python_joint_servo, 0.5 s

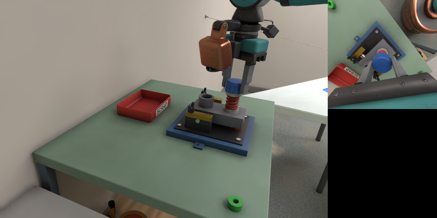R joints -4 3 93 0 84 -71, 688 42 989, 0 0 -100, -97 26 0, 48. Camera 467 611 1190, 56 -71 -43, -77 -63 4
arm.servo_j([-0.067, 0.051, 1.630, 0.000, 1.459, -1.241])
arm.gripper.move(0.048)

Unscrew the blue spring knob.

arm.servo_j([-0.068, 0.049, 1.632, -0.003, 1.459, -2.498])
arm.gripper.move(0.036)
